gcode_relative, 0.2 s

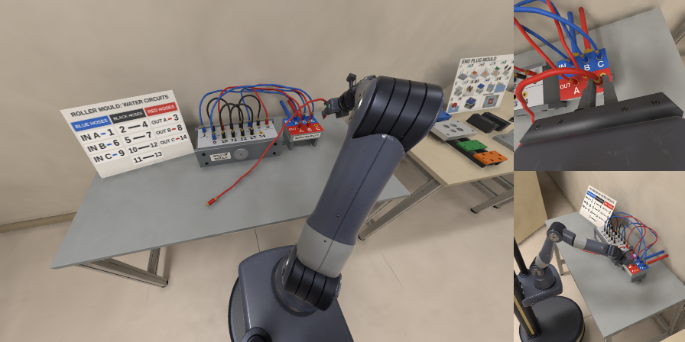R 616 -296 1010, 68 4 -74, 5 -100 -1, 15. Base. Head -11 50. Camera 15 137 1425, 62 -13 -77, -20 -98 0

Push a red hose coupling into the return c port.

G91 G1 X26.5 Y1.0 Z-23.7 A-0.4 B-1.6 C-1.5 S0.4
